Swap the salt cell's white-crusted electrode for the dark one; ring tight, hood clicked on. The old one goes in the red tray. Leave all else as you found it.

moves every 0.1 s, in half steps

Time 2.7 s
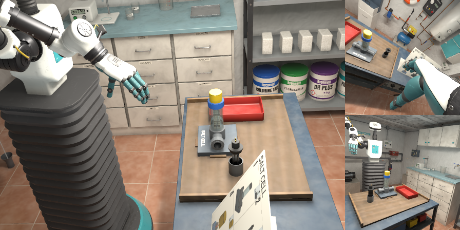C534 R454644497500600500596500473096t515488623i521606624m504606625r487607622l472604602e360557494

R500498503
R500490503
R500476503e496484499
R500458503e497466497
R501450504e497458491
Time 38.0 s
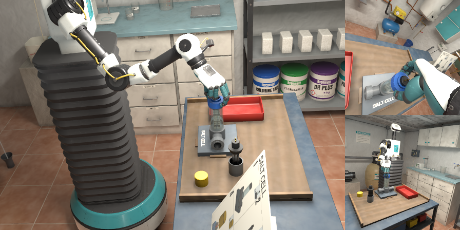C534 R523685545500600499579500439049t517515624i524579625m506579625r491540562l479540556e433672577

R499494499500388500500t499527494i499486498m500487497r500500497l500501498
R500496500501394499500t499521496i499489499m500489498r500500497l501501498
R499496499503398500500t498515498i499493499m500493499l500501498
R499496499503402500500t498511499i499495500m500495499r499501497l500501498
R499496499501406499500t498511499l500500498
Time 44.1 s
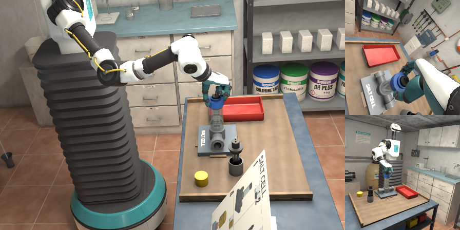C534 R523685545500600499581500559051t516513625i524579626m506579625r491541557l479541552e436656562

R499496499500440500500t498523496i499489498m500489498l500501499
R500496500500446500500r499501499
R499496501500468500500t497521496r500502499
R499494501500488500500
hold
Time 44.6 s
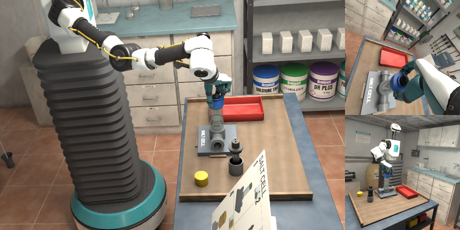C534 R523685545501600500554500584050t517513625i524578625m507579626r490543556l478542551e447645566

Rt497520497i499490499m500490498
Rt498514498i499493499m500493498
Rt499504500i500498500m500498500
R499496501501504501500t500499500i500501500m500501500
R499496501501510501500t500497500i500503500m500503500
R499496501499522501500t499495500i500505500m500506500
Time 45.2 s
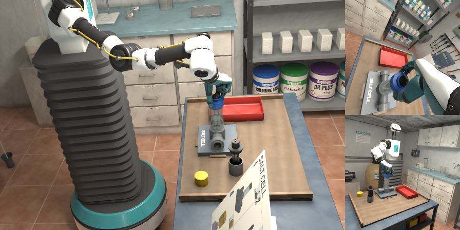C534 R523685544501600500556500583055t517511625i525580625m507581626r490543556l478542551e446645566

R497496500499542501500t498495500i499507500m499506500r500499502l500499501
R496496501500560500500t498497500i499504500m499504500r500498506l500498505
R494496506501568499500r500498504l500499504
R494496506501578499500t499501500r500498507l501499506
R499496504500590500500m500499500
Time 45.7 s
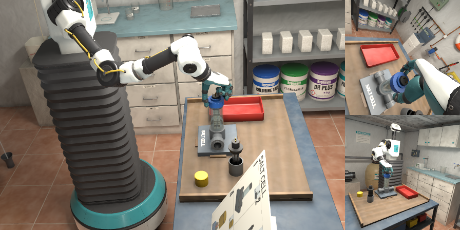C534 R523685544500600499590500543064t515507625i524586625m506586626r490541561l478540555e432659561

R500496503500598500500r500499505l501499504
R500496506501600499500l500500502
R499498504501606499500
R499498501500610500500
R500496503499610501500
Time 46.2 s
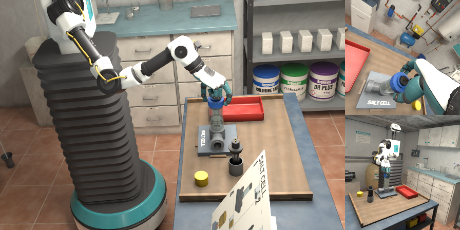C534 R523685544501600501588500453063t515508625i524586625m506586626r490540566l479539559e430671572

R500496503499610501500
R499498504499612501500
R499498504500612503500
R499496504500608503500
R497494503500600503500
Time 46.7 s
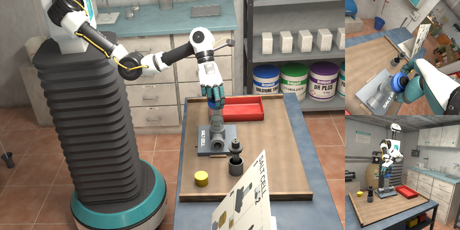C534 R523685544501600500509500400063t515508625i524586625m506586626r490540566l479539559e448665592

R496496504499586501500
R496494504499552501500
hold
hold
hold
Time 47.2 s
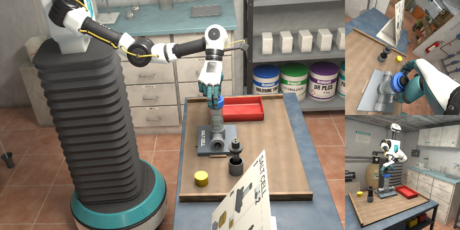C534 R523685544500600500468500405063t515508625i524586625m506586626r490540566l479539559e456655595

Rt500506500i500495500m500495500
Rt500509500
R500496503500498500500t500503500i500495500m500495500
R499496501500492500500t500498500i500495500m500495500
R497496503500462500500t501505499i500497500m500496499
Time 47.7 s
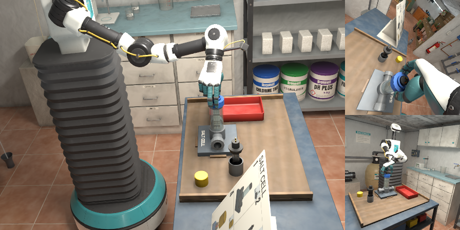C534 R523685544500600500471500404054t515512625i524581626m506581626r490540566l479539559e456655595

R497496503500430500500t502521497i499491499m500490497r500501498l500500498
R497496503500408500500t502535492i499484497m500484495r500500497
R497496500500396500500t502537490i499481496m500481494l501500497
R497496500500390500500i499481496m500480494r500500497
R499496501499388499500t501533491i498483497m500482495r500500497l501501498
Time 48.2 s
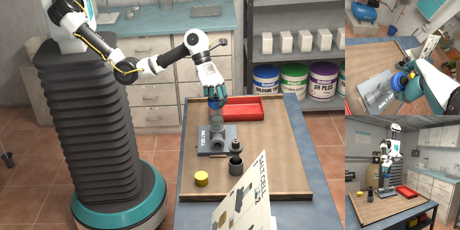C534 R523685545500600500550500413049t516514624i524578625m506579625r490540563l479539556e440670586

R499494501499386499500t501529493i498486498m500485496r500500497l500500498
R499494501501388499500t500524495i499488498m500488497r500500497l500500498
R499496501501388499500t500520497i499491499m500490498l500500498
R499496501501394499500t499517498i499492500m500491499r500501497l500501498
R499494501500400500500t499514498i499494499m500493499l500501498
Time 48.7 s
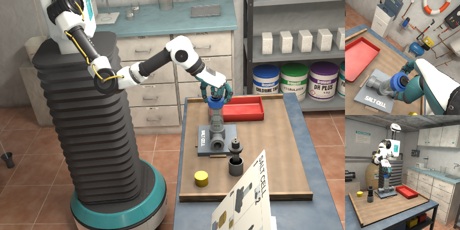C534 R523685545500600499600500497051t516513624i524579625m506579625r491540559l479540553e428666564

R499496501501402501500l500501498
R499496499503406500500t499516498i499492499m500491498r499501499
R499496499503420500500t500520497i499491499m500490498l500501499
R499496499500434500500t500523496i499489499m500489497r499501499
R499496499500438500500t499524496r500501499
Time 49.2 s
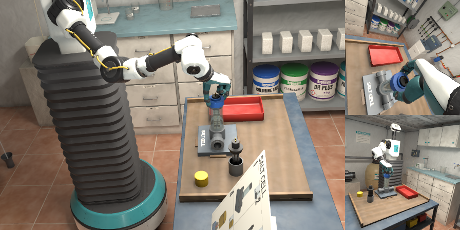C534 R523685545500600499574500568050t517513624i524579625m506579625r490542557l478542551e439653563

R499494501501444501500t498523496
R499494501501468501500t497523496m500489498r500501499
R499496501500488500500
hold
hold
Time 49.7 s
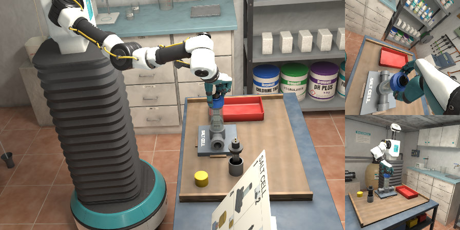C534 R523685544501600500553500585050t517514624i524579625m506579625r490543556l478542551e447644566

Rt498515498i499492499m500492498
R499496501500506500500t500504500i500498500m500498500
R499496501500510500500t500499500i500501500m500501500
R499496501501518501500t500497500i500504500m500503500
R497496500500540503500t500495500i500506500m500505500r500500501
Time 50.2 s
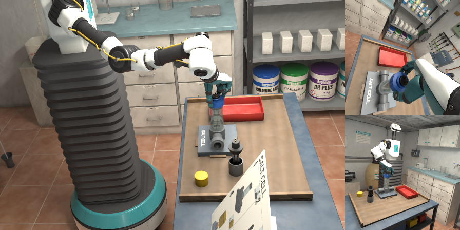C534 R523684544501600500559500581055t517511624i524581625m507581626r490543556l478542551e445646565

R496496501499560501500t499495500i499506500m500506500r500497503l500500503
R494496506500568500500t499497500m500504500r500498506l500499504
R494494506501576499500t498500500i499501500r500499504l501497504
R497496503501588499500r500500503l501498505
R499498504501598499500r500500502l500500503
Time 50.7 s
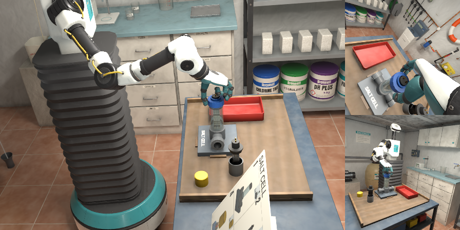C534 R523684544500600499596500529063t515507624i523586625m507586626r490540561l479539556e429661561

R500498506501602499500r500500502l500500503
R500496503500604500500r500500502
R500496503499610501500r500500502
R500496503499612501500r500500502l501500501
R499498504499612501500r500500502
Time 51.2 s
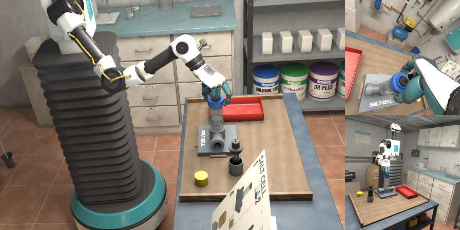C534 R523684544501600500578500438063t515508624i523586625m507586626r490540564l479539559e433671577

R497498503499612501500
R497498503499610501500
R499496504500606503500
R499496504500602503500
R499494504500590503500
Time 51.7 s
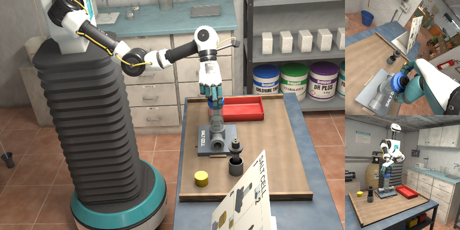C534 R523685544501600500492500400063t515508624i523586625m507586626r490540566l479539559e452661593

R496494504499554501500
R496494504499520501500
hold
R497496503500500500500
hold
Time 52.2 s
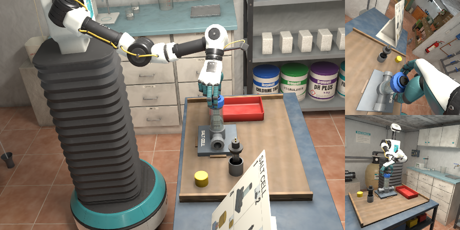C534 R523684544500600499468499405063t515508624i523586625m507586626r490540566l479539559e457654595

Rt500505500i500495500m500495500
hold
R497496503500498500500i500495500m500495500
Rt500504500i500495500m500495500
R496496501500492500500t500504500i501500500m500499500
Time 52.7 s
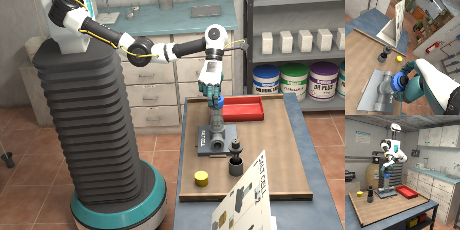C534 R523684544500600499469499405054t515512625i523581626m507582626r490540566l479539559e456654595

R497496503500462500500t500506500i500497500m500497499
R497494503500430500500t501521497i499490499m500490498r500500498l500500498
R497496500500406500500t502534491i498483497m499482495r500500497
R497496500500396500500t502537489i498481496m499480494l500500497
R497494500500390500500i499481496m500480494r500500497
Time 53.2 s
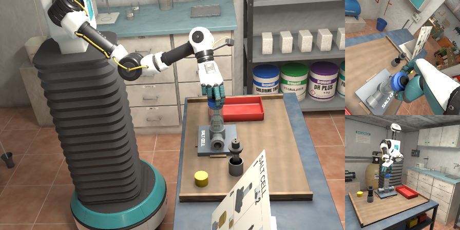C534 R523685545500600500531500405050t517515624i523579625m505580625r490540563l479540557e444668589

R497494500500388500500t500533491i499483497m500482495r500500497l501501498
R497494500500386500500t500529494i499485498m500485497l501501498
R499494501501386499500t499523496i498489499m500488498r500500497l501501498
R499494501501390499500t498518497i499491499m500491498l500500498
R499494501501394499500t498514498i499494499m501493498r500501497l500500498
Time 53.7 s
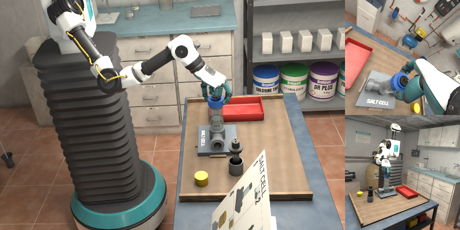C534 R523684545499600499597500477050t516514625i524579625m506580625r490540559l479541554e429668568

R497494500501398499500t498510499i500496500m501495499l500500498
R497494500501402499500t498512499i499495500m501494499l500501498
R499494499501406499500t499518497i499492499m500491498r499501499
R499494499501420501500t499525495i499488498m499488497
R500494500501430501500t499526495m499487497r500501499
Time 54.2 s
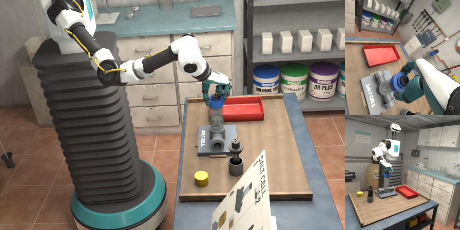C534 R523684545500600499581500559051t516514624i524579625m507580625r490541557l478541552e436656562

R500494500500438500500t499525495r500501499
R500494500501446499500t499524495l500500499
R499494501500468500500t498523496m500488498r500501499
hold
hold
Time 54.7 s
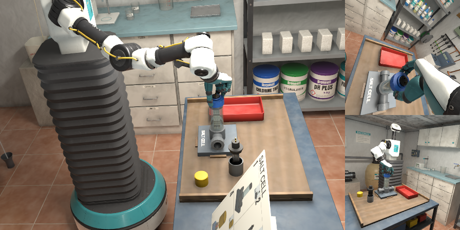C534 R523684544501600499554500584050t517514624i525579625m506580625r490543556l478541551e447644566

Rt498515498i499493499m500492498
R499494501501504501500t499504500i500498500m500498500
R499494501501510501500t500499500i500501500m500501500
R499496501500518500500t500497500i500503500m500503500
R497496500500538500500t500495500i500505500m500505500r500500501l500500501
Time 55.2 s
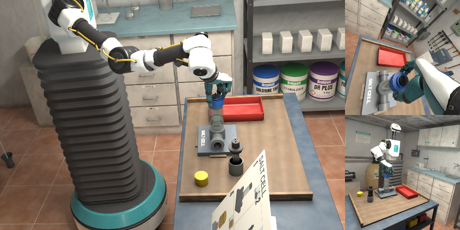C534 R524684544500600499561500579056t517511625i525581625m507582626r490543556l478541551e445647565

R496496501500558500500t499495500i499507500m500505500r500499502l500500503
R496496504500568500500t499497500i499504500r500498506l500499503
R496496504501578499500r500499504l501498506
R497496506501588499500t499501500r500499506l501499503
R497496506501596499500r500499505l500500503
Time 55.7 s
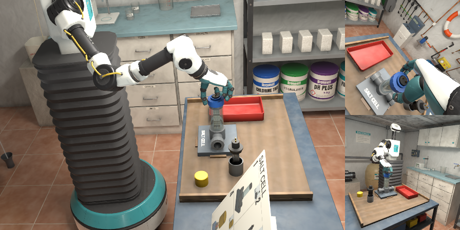C534 R523684544500600500598500520063t516507625i524586625m507586626r490541562l478540556e429661561

R499496504500602500500l500500502
R500498503500606500500
R500498503500608500500r500500501
R500498503500610500500l501500501
R500496503499610501500
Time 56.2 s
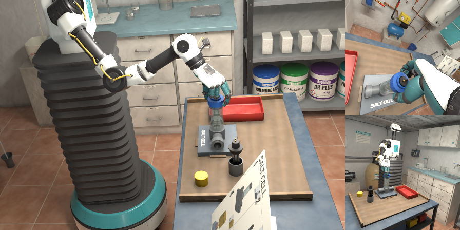C534 R523684544501600500572499431063t516508625i524586625m507586626r490540566l479540559e433671577

R499496504500612503500
R499496504500612503500l500499501
R497498503500610503500
R497496503499602501500
R497496503499588501500
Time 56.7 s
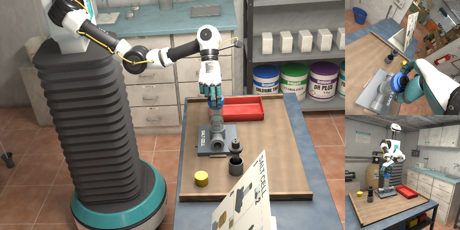C534 R523684544501600500485500401063t516508625i524586625m507586626r490540566l479539560e451661593

R496494504499556501500
R496494504
hold
hold
Rt499504500i500495500m500495500
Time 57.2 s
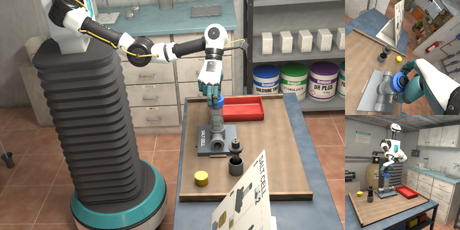C534 R523684544501600499468499405063t516508625i524586625m507586626r490540566l479539560e456654595

hold
R499496501500498500500t500504500i500495500m500495500
R499496501500490500500t500503500i500495500m500495500
R497496503500462500500t500504500i500495500m500499500
R497496503500430500500t500507499i500497500m500496499
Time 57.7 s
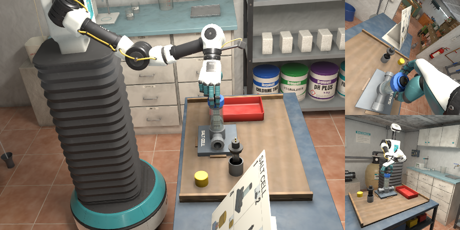C534 R523684544500600500487500401053t515512625i524580625m506581626r490540566l479539560e454658595

R497496503500408500500t501522497i499491499m500489497r500500498l500501498
R497496503500396500500t502535491i498483497m499482495r500500497l501500497
R499496501500390500500t502537491i498482497m499482495l501500497
R499496501500386500500t502536490i498481496m500480494r500500497l501501497
R497496500500388500500t501532492i498483497m501482495r500500497l501500497
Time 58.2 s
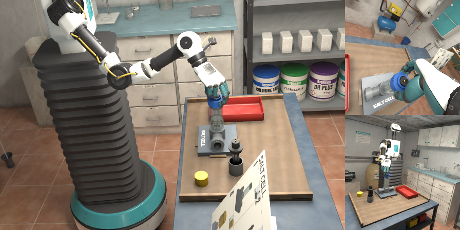C534 R523684545500600499574500433049t516514625i524579625m506579625r490540562l479540556e437671581

R497496500500388500500t501528494i499486498m501485497l500500498
R499496501501390499500t500523496i499488499m500488498r500500497l500500498
R499496501501394499500t499519497i499491499m500490498l500500498
R499496501503398500500t499513498i499493499m500492498r500501497l500501498
R499496501501404501500t499511499i499494500m501493499l500501498
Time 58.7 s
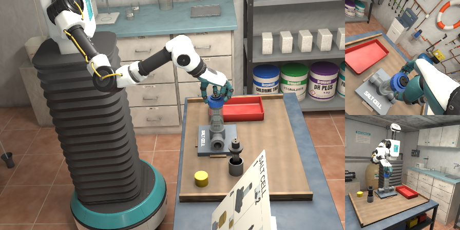C534 R523684545500600499597500523051t515513624i524579625m506579625r491540558l479540553e428663562

R499496501500406500500t499512499
R499496499501418499500t499517498i499492499m500492498r499501499l500501499
R499496499503430500500t500521497i499491499m500490498
R497496500501440501500r499501499l500501499
R497496500499448501500t499521497r500502499
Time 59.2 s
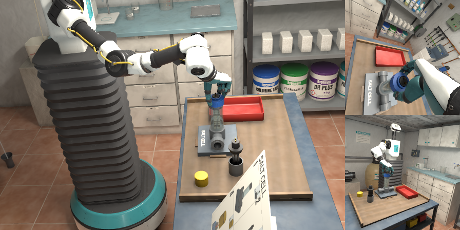C534 R523684545501600500562500579051t516513625i525578626m506579626r490541556l478542551e442649564

R499494501499468501500t499520497
R497492503
R496490501500498500500t498518497m500491498
R496490501
hold
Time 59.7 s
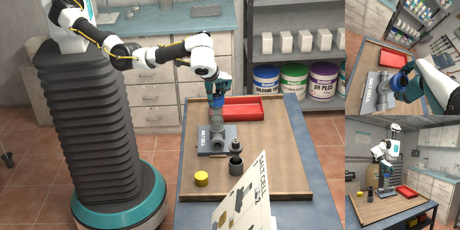C534 R523683544501600500553500585051t514513624i525578626m507579626r490543556l478542551e447644566

R497494503
R497494503
Rt501517498i498492499
R497490503
R497474503
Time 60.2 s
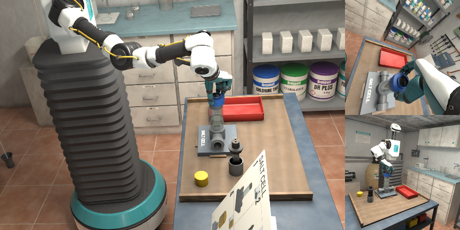C534 R523682544500600500554500584051t515513624i524578626m507579626r490543556l478542551e448643566

R497458503
R494444503t501519498
R493444501500502500500
R489454491500508500500
R482472481501516501500
